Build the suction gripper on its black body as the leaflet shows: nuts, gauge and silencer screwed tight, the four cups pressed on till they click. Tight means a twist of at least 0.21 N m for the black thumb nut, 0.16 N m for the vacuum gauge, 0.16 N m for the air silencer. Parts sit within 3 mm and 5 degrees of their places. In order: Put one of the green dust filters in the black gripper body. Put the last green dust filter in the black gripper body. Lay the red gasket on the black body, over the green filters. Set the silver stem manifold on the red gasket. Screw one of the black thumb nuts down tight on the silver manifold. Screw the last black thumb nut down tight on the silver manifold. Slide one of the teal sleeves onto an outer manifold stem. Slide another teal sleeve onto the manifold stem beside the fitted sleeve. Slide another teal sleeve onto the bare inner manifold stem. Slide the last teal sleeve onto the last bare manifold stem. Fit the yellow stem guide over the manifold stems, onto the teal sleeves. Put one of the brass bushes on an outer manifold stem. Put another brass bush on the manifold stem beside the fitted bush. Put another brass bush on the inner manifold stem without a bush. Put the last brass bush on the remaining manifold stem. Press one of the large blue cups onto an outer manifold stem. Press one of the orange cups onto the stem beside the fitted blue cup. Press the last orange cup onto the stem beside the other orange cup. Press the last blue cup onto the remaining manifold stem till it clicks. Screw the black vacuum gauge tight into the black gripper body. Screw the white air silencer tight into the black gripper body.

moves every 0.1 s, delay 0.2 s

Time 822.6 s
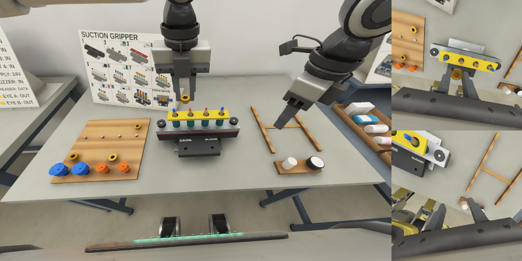C552 R560563309499600500580501560053e621511269 L497554325499600500600501505025e429499301 E497552

R541514487500519499500 L543504506
R541517487500519500500 L533510506
R540522488500519500500 L522514504
R539527488500519500500 L513517502
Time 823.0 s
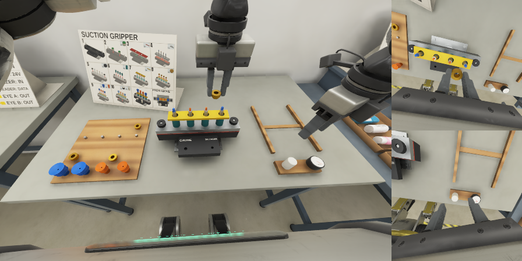C552 R576568304500600500593500538053e626520256 L514555328499600500600501505025e445500303 E497552

R535530489499517499500 L506517502
R528533491499513499500e498520473 L502514501
R519533494500509499500 L500509500
R510529497501505500500
